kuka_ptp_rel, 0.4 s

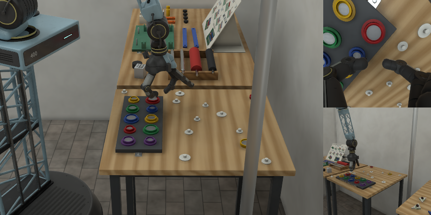R joints -14 39 8 124 -11 15 -31, 561 204 69, 3 5 -100, 48 87 6, 28, tips 0 -31 157, 30 125 157, 0 21 160, -30 122 159. Torso joints 617. Camera 1299 -1281 934, -39 78 -49, 90 44 0

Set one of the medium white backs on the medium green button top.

PTP_REL {A1 -2.46, A2 1.45, A3 0.22, A4 -3.46, A5 0.16, A6 2.48, A7 -3.58}
GRIP(20.7)
SET_thumb({thumb_x 0.0, thumb_y 5.4, thumb_z -0.2})
SET_torso({t1 0.8})
